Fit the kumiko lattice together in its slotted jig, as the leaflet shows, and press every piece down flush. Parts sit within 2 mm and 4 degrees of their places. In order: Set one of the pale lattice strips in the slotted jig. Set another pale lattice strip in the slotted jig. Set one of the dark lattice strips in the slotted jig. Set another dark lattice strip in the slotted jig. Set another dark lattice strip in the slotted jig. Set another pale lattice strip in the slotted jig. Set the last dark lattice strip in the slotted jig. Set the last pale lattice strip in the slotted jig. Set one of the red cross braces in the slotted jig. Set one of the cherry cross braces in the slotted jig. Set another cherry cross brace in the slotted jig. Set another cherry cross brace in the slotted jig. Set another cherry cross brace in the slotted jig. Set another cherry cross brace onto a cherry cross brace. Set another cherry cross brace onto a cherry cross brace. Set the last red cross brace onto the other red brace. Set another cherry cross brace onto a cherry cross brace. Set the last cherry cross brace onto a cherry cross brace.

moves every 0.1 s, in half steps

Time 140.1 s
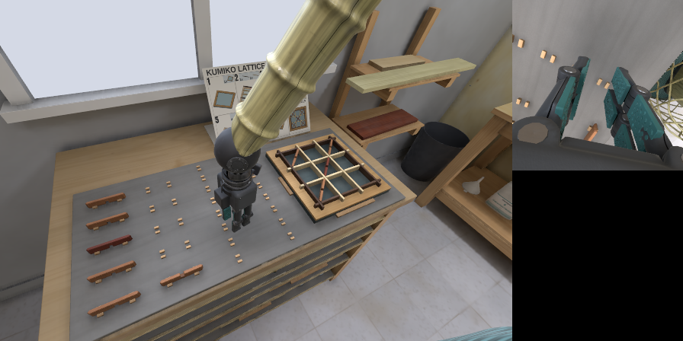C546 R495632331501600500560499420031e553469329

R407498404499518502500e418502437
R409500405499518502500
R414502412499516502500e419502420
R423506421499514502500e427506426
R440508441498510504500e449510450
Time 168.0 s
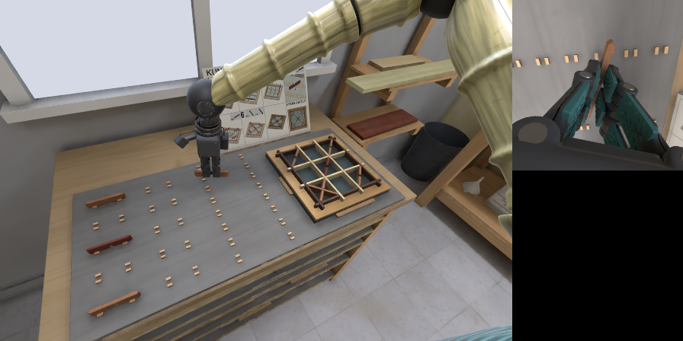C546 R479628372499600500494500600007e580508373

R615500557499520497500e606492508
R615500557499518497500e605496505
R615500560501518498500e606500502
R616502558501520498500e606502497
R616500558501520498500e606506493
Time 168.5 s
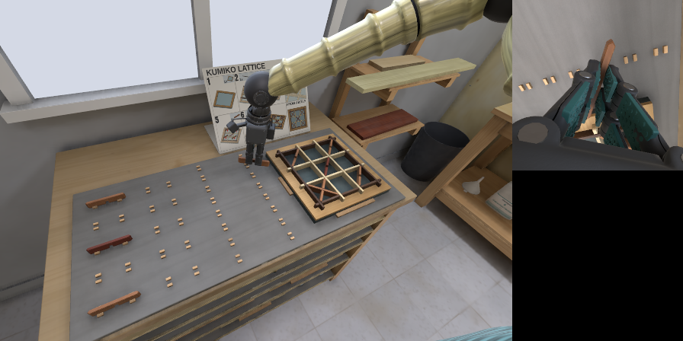C546 R511628388499600500512500599007e610508374

R615500557501518498500e606508490
R615500557499518497500e603512486
R612502558499520497500e597516484
R605506554501518498500e589520484
R582516541501514498500
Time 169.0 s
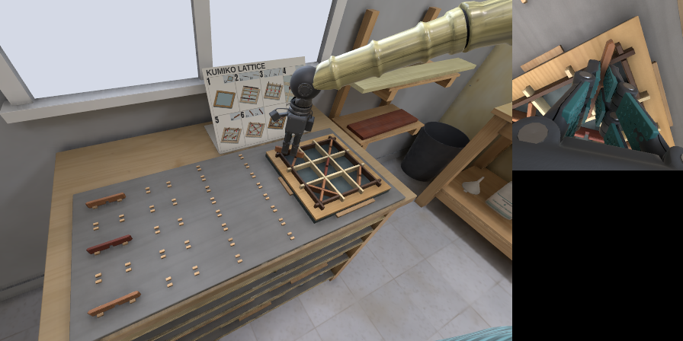C546 R540629403499600500529501596007e638512370

R557524529501510498500
R528522516
R508514506
R500506500
hold
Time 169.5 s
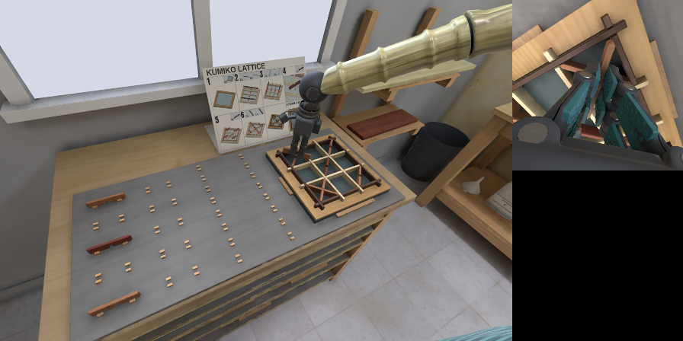C546 R546633406500600500532500595007e643514370

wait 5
R499498497
hold
R498500499
R498500499
hold
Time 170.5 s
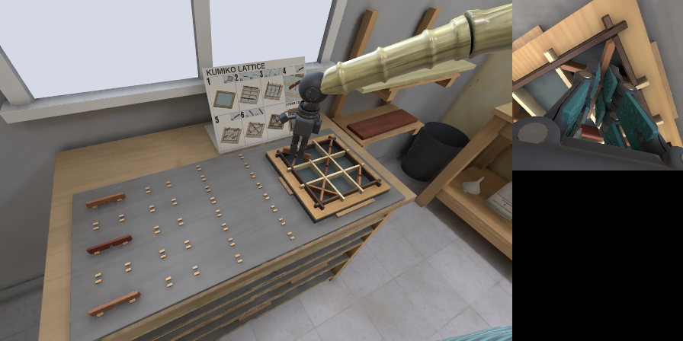C546 R545633406500600500531500595007e642514370

R498502499
R498508499
R500510500
R500510500
R501508498
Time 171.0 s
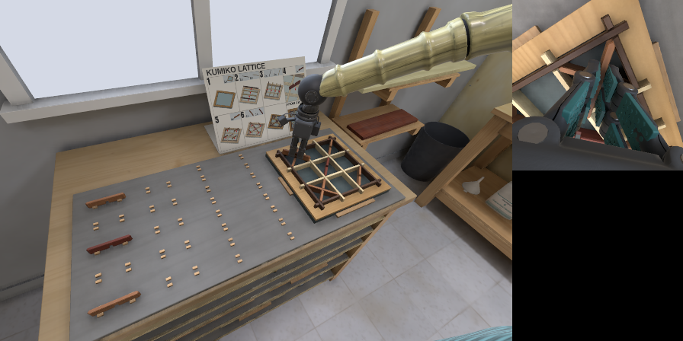C546 R545636406500600500531500595007e642515371

R499508497
R498508499e500510504
R498510499
R500510500
R501510498
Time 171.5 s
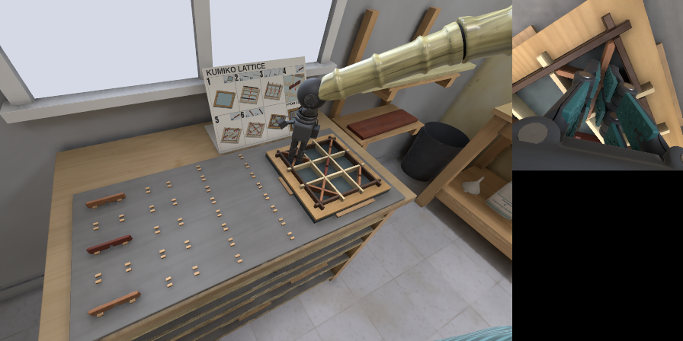C546 R545638406500600500532500595007e641517371

R499508497
R498508499
R498510499
R500510500
R500508500
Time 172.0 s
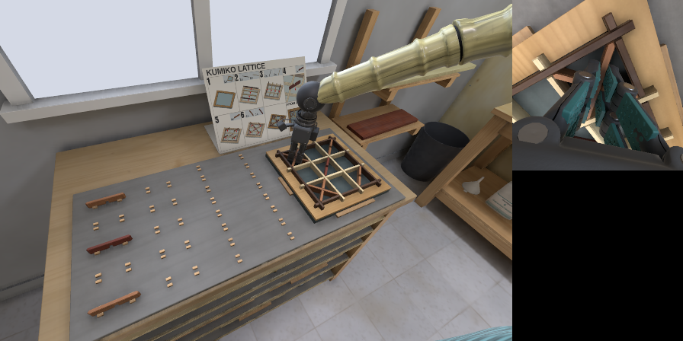C546 R545641406500600500532500595007e640517372

R500512500
hold
R500500500
hold
hold
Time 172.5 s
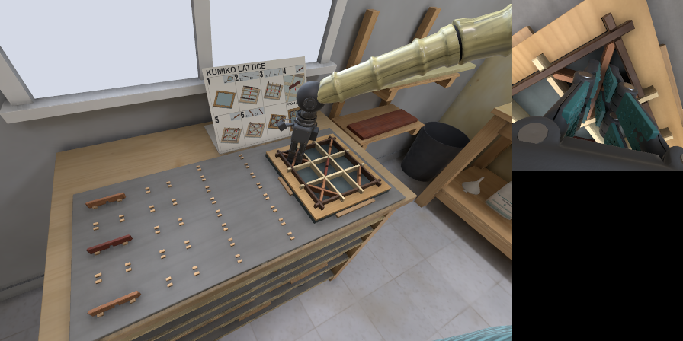C546 R545641406500600500531500595007e640517372

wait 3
R498500499500500500511
hold
hold
R501500498
hold
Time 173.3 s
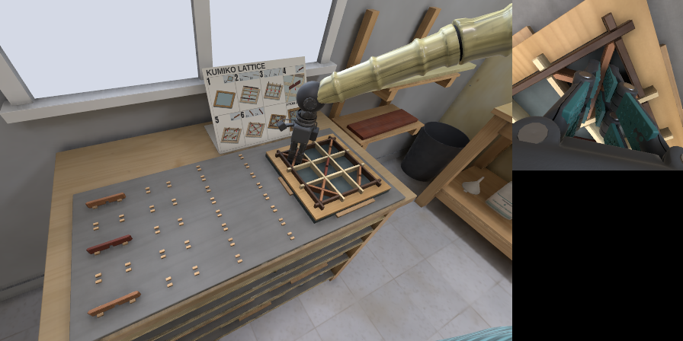C546 R545641406500600500531500595007e640517372

hold
R498500499
hold
R498496499
R500486500
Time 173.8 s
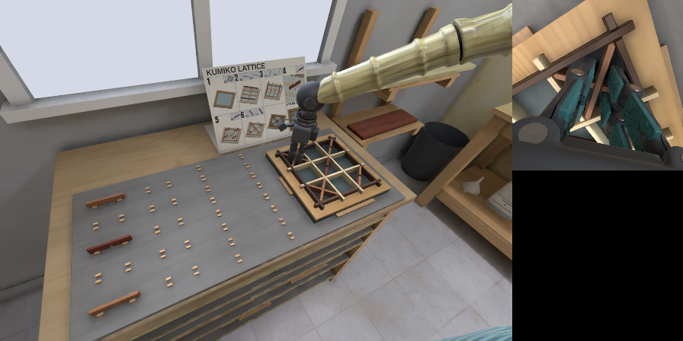C546 R545640406500600500531500595018e640517372

R497474496
R490458493
R475454483498496499512e496482494
R448468465498490499500e470482503
R422486450500486500500e439480510
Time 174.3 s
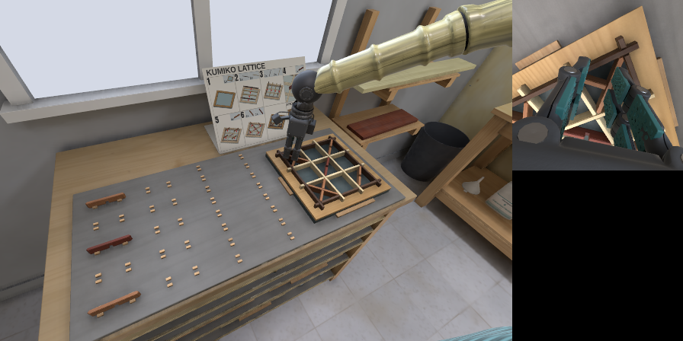C546 R538631401500600499527501596031e638513371

R402496437500484500500e415478513
R393498429500482500500e404480513
R390498425500480500500e398484512
R389498427499480502500e397488509
R389500427499482502500e393490505
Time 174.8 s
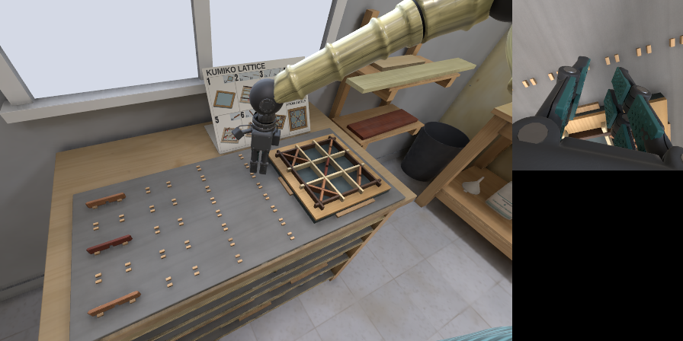C546 R512631384501600500511500599031e612507374

R391500428499482502500e394494501
R391498428499480502500e394498497
R389498427501480503500e394500494
R389500427501480503500e394504489
R389500427499480502500e394506485
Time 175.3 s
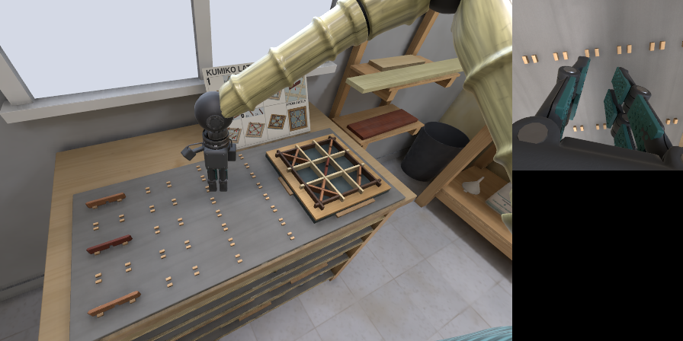C546 R479631362500600500491500600031e582506372

R392500426499480502500e395510481
R391498428499482502500e397512478
R391498428500482500500e396518475
R391498428500480500500e398520471
R391500428501480503500e401522466
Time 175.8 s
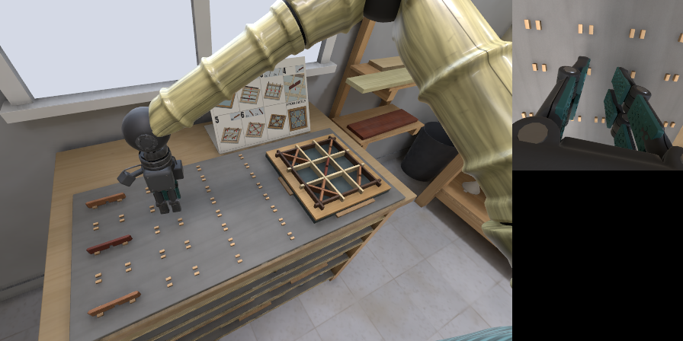C546 R450631341501600499473501596031e552510365

R391500428501480503500e402524463
R391500428499482502500e404528459
R394502431499482502500e408530456
R406508437501482503500e418532459
R425510449501486503500e435528465
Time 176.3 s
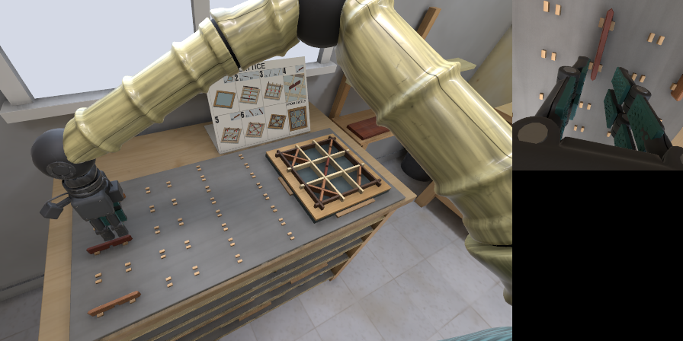C546 R423632323501600499457501591030e527518354

R453510468e458520477
R478508487499496502500
hold
hold
hold
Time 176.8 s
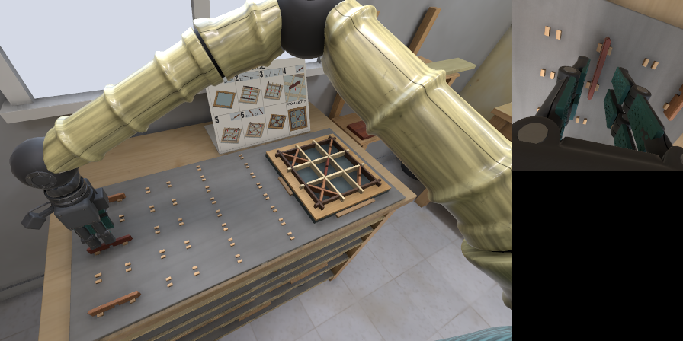C546 R418633320500600499455501589031e521521351

hold
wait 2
R502500501
R502500501
hold
hold
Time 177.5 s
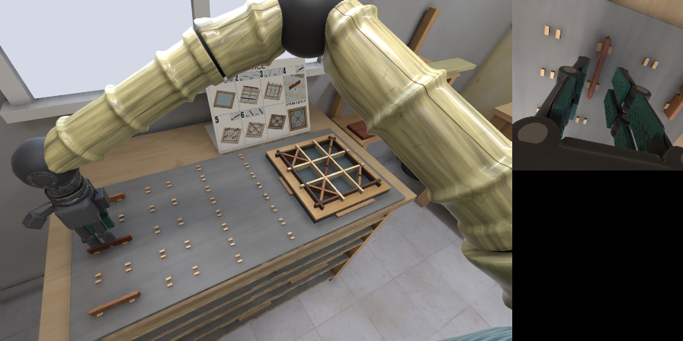C546 R418634320500600499455501589031e521521351

R500510500
R500522500500502500500
R500536500
R500540500
R500536500e490522502
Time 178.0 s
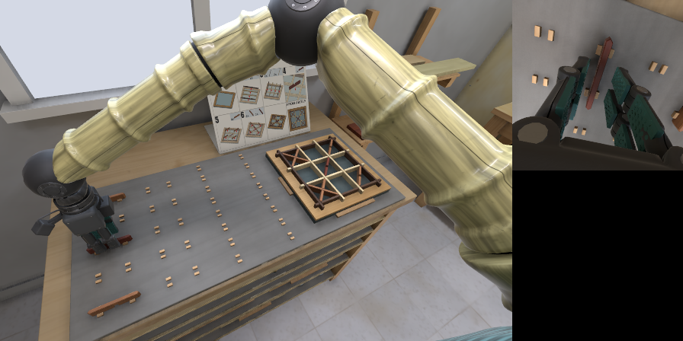C546 R418641320500600499456501590031e519524351

R501528498e493516501
R501518498e496510500
R500508500502500501500e498502499
Re500500500
hold
hold
